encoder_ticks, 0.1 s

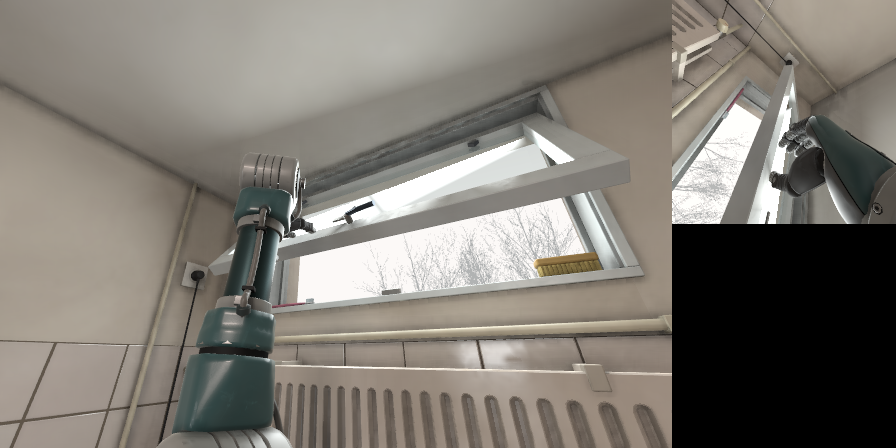R joints 131 12 -3 48 -40 -74 -91, 435 -467 1989, 1 -99 13, 99 2 14, 37, tips 15 21 124, 21 73 126, 4 73 125, -13 73 122, -28 76 109. Torso joints 914. Camera 92 -63 1746, 48 -76 44, -85 -53 0
3539,2185,2008,2593,1589,1206,1013,37,15,21,124,21,73,126,4,73,125,-13,73,122,-28,76,109,914

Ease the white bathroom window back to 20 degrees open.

3551,2189,2008,2573,1590,1217,1015,37,15,21,125,21,73,126,4,73,125,-13,74,122,-28,76,109,914
